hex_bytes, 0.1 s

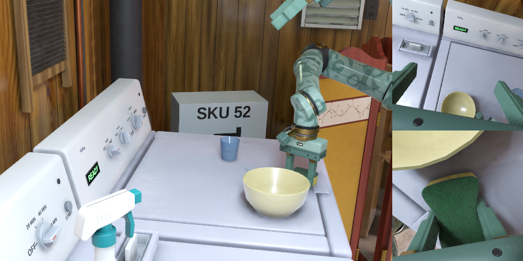R 290 545 1222, -1 100 1, -80 -1 60, 49. L 168 110 1032, -68 72 9, 12 0 99, 110. Camera 571, 1 32 95, 100 -3 0

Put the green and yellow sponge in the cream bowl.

80683481580080080090D800800800800800800000
